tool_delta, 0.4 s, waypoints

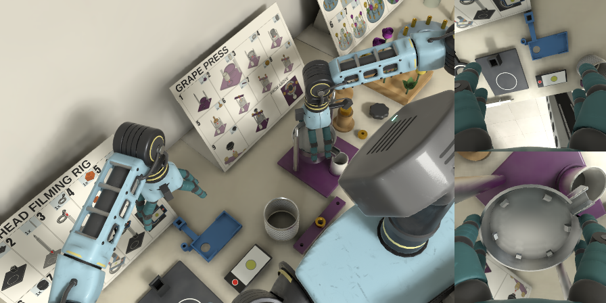R 120 924 659, 1 100 0, 15 0 -99, 112, tips 19 -65 131, 19 66 131, -19 67 131, -19 -67 131. L -219 761 396, 0 100 0, 86 0 52, 112, tips 19 66 131, 19 -66 131, -19 -66 131, -19 66 131. Base. Camera 1014, -11 82 56, 99 13 0

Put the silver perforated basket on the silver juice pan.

R499501478500500500499t499495497i500506497m500504498r500496498 L500500500 B500500500
